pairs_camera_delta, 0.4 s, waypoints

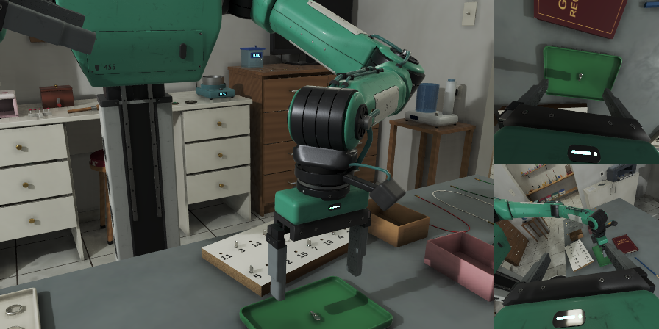R -177 -140 454, 84 21 51, 39 42 -82, 110. L 92 145 569, 0 95 30, -89 14 -44, 110. Camera 1151, -1 -95 -30

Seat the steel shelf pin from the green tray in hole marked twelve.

R: position x=+1 y=+0 z=+0 rotation rx=-0.1 ry=+0.0 rz=+0.0 | L: position x=+2 y=+0 z=+0 rotation rx=+0.1 ry=+1.8 rz=-0.5
